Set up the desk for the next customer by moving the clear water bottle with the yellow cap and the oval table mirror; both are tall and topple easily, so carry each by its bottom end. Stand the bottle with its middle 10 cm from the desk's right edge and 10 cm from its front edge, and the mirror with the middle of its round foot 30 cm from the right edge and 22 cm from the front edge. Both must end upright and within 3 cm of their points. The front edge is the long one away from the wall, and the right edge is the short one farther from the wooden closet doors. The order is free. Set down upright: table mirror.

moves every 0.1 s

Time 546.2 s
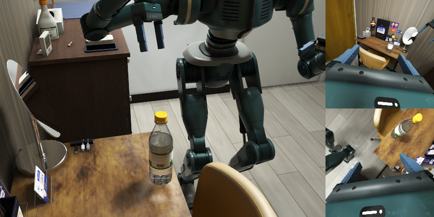C533 R492599478517591462462471412110e437599531 L611598466426507433433505574110e650648556

hold
R500502497500501499500
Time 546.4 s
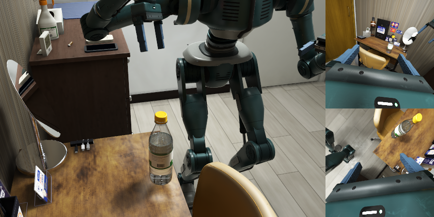C533 R492599478517591462462471412110e437599531 L611598466426507433433505574110e650648556

R501506491499503497500e499499508
R502513483497507495500e499503513
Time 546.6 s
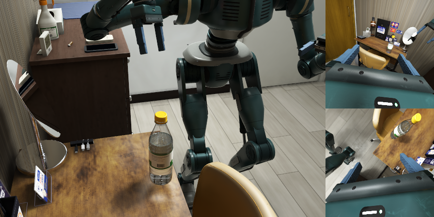C533 R492601476519590461458471414110e437599532 L611598466426507433433505574110e650648556

R502519476495510492500e502509515
R503524471494512490500
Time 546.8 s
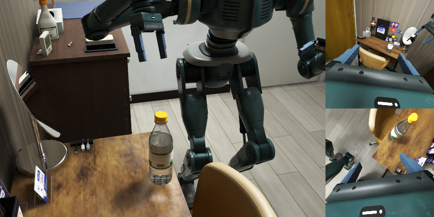C533 R493605470521587456450471418110e437601535 L611598466426507433433505574110e650648556

R502528468494513488500
R503530468494514488500e508521512
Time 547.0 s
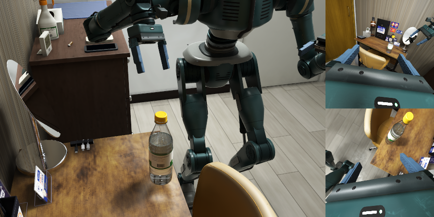C533 R494611464524584451440473425110e438604538 L611598466426507433433505574110e650648556

R502531469494514488500
R502531471493514488500
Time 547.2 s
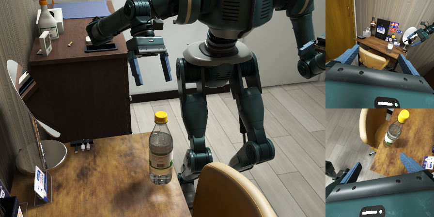C533 R494617457526579445431476432110e440608540 L611598466426507433433506574110e650648556

R501532473493515488500
R501533474493515488500
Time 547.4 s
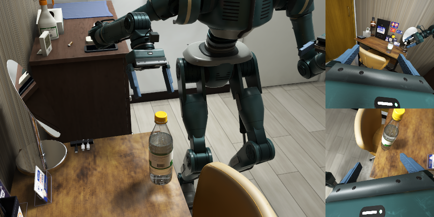C533 R495624452526574439422479441110e442612543 L611598466426507433433505574110e650648556

R500534474493514488500
R500536476493514487500
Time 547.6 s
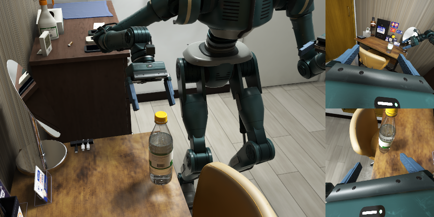C533 R495631446526569432415484450110e445616545 L611598466426507433433505574110e650648556

R500537478494514487500
R500536481494514488500
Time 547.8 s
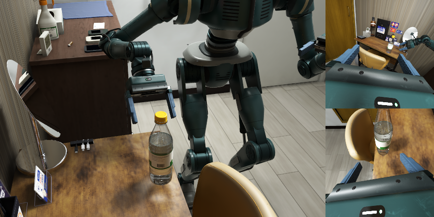C533 R495639442525564427409490460110e449623547 L610598466426507433433505574110e650648556

R499535483494513489500
R499529487495511491500e524525508
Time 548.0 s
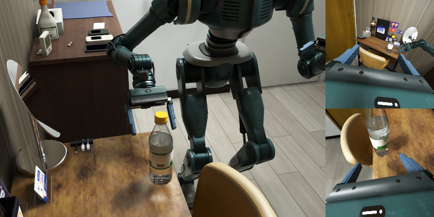C533 R494646438523559422405496469110e455629549 L611598466426507433433505574110e650648556

R500521491497508494500
R500512495498504497500
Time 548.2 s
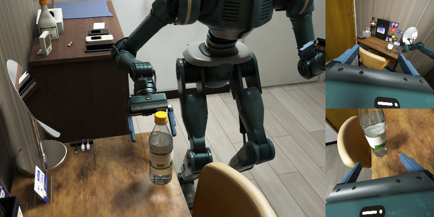C533 R494650437521556420404499474110e459633550 L611598466426507433433505574110e650648556

hold
R500501500500500499500
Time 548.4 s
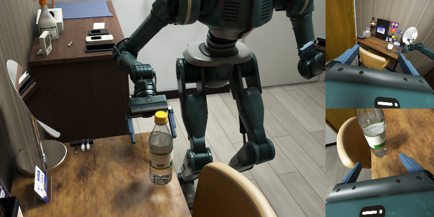C533 R494650437522556420403500474110e460634551 L611598466426507433433505574110e650648556

hold
R500500500500500500490
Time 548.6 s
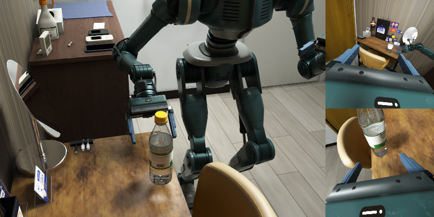C533 R494650437522556420403500474110e460634551 L611598466426507433433505574110e650648556

R501502496
R502506489
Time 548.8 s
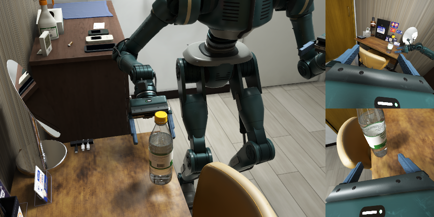C533 R495651435522556420403500474100e461634550 L611598466426507433433505574110e650648556

R504513478
R507518468500500500480
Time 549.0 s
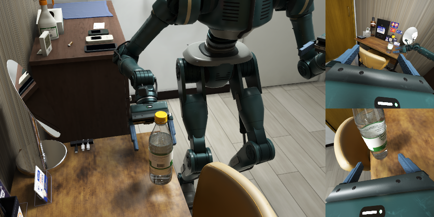C533 R496654430522556420404500474096e462636546 L611598466426507433433505574110e650648556

R509518463
R509514464
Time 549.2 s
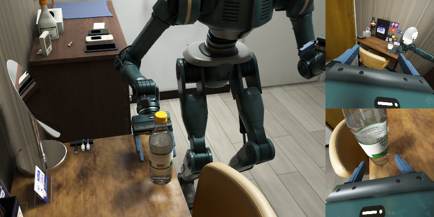C533 R498657422522556420404500474080e464638539 L610598466426507433433505574110e650648556

R508509470
R506506476
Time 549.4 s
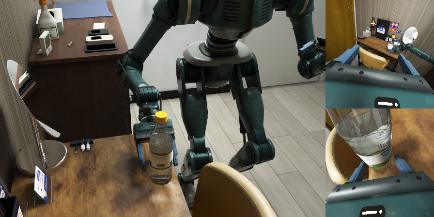C533 R499659416522556420404500474080e467640533 L610598466426507433433505574110e650648556

R504503485
hold
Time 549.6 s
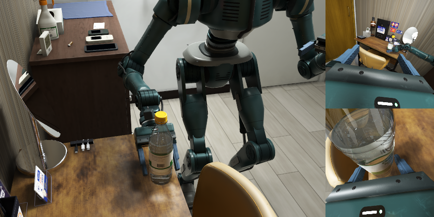C533 R500660413522556420404500474080e468640529 L611598466426507433433505574110e650648556

hold
R500500500500501500473
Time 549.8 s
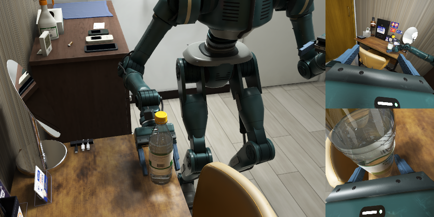C533 R500660413522556420403500474080e468640529 L611598466426507433433505574110e650648556

R500500500
R500500500500500500500
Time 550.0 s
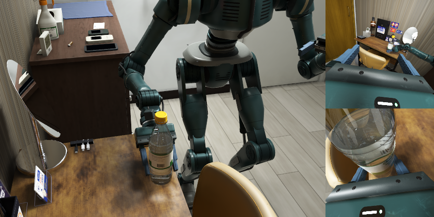C533 R500660413521556420403500475063e469641529 L611598466426507433433505574110e650648556

hold
hold
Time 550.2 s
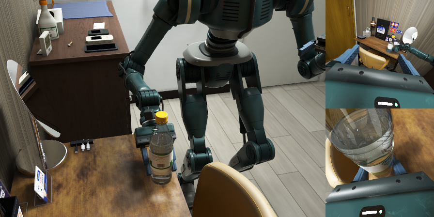C533 R500660413521556420403500474059e468640529 L611598466426507433433505574110e650648556

hold
hold
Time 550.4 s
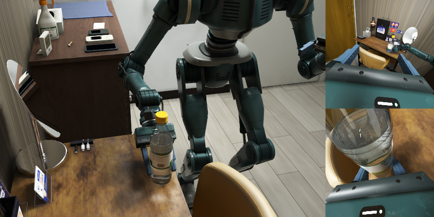C533 R500660413522556420403500474058e468640529 L611598466426507433433505574110e650648556

hold
R499494501500500500493
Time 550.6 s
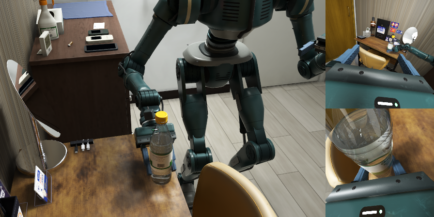C533 R500660413522556420403500474058e468640529 L611598466426507433433505574110e650648556

R498488502500500500504
R498483502
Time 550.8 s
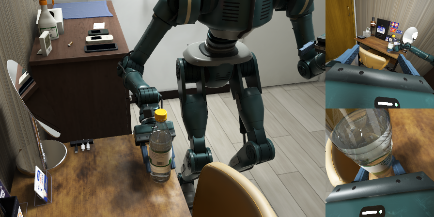C533 R500657414521556420403500474057e468640529 L610598466426507433433505574110e650648556

R499484502
R499488501
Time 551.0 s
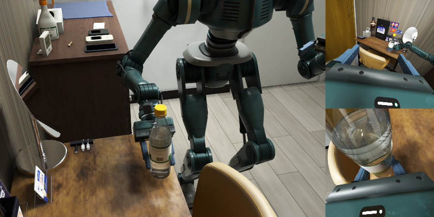C533 R499655414521556420403500474057e467639529 L610598466426507433433505574110e650648556

hold
hold
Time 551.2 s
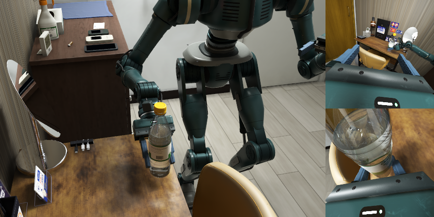C533 R499654414522556420403500474057e466639529 L610598466426507433433505574110e650648556

hold
R495499506
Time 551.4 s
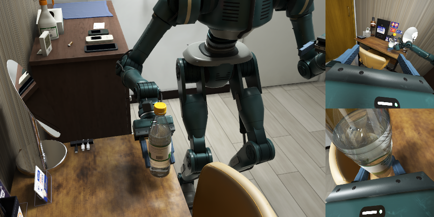C533 R499654414522556420403500474057e466639529 L610598466426507433433505574110e650648556

R489499514
R480499525
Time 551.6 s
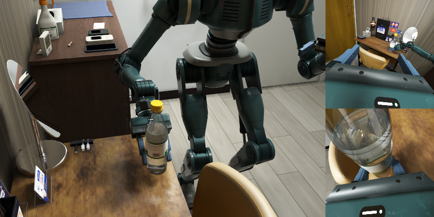C533 R496654418522556420403500474057e465638532 L610598466426507433433505574110e650648556

R473499534
R469500539
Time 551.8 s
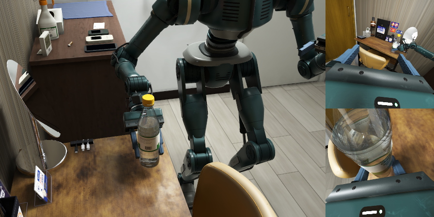C533 R490654426522556420403500474057e461636539 L610598466426507433433505574110e650648556

R469501538500499500500
R475505530e486479534
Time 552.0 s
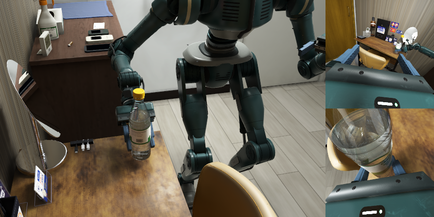C533 R484654433522556420404500473057e457631549 L611598466426507433433505574110e650648556

R482509521e492485524
R490513513e498494514
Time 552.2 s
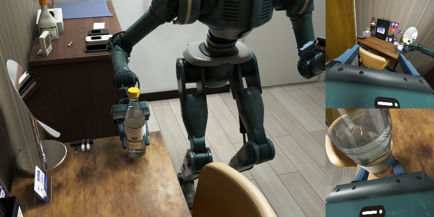C533 R481657437522556420404500473057e455628554 L610598466426507433433506574110e650648556

R495513507e501499507
R499508502e501500502
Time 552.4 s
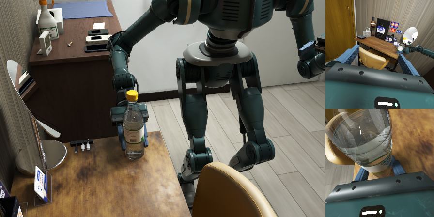C533 R480659438522556420404500474057e455628556 L610598466426507433433505574110e650648556

hold
hold
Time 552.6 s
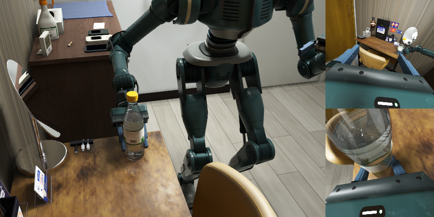C533 R480660438522556420404500474057e455627556 L610598466426507433433505574110e650648556

R500499501
R500500500500500500523
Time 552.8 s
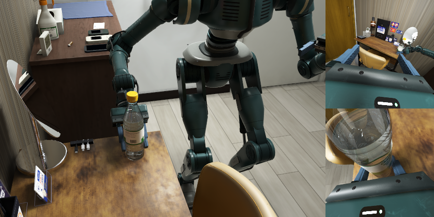C533 R480660438522556420404500474058e455627556 L610598466426507433433505574110e650648556

hold
R500501501
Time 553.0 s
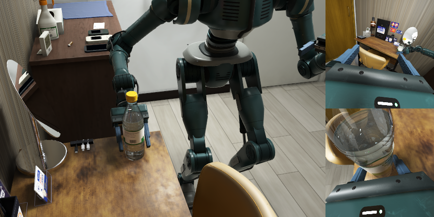C533 R480660438522556420404500474075e455627556 L611598466426507433433505574110e650648556

hold
hold
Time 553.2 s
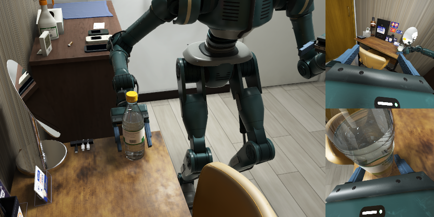C533 R480660438522556420404500474080e455627556 L611598466426507433433505574110e650648556

hold
R498500507500500500512
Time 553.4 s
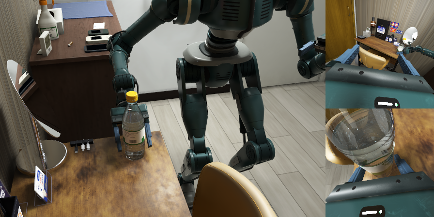C533 R480660438522556420404500474080e455627556 L611598466426507433433505574110e650648556

R495498516
R491495528
